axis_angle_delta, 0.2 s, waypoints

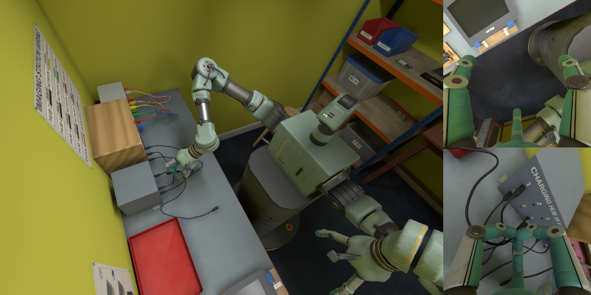R 545 -229 912, 64 -11 -76, 22 -92 32, 1, tips 0 -9 133, 5 3 130, -8 6 133. L 270 335 1126, 0 0 -100, 0 -100 0, 142, tips 0 82 147, 71 -41 147, -71 -41 147. Base. Camera 620 194 1714, -34 -45 -82, -87 49 9

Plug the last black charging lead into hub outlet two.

right position: 1.7 -0.7 -1.2; rotation: -0.09 -0.11 0.99 2.9; gripper: 0.0; thumb: 0.0 0.5 -0.3; index: -0.2 -0.2 -0.1; middle: 0.6 -0.5 -0.5
left position: 0.0 0.0 0.0
base: 0.0 0.0 0.0
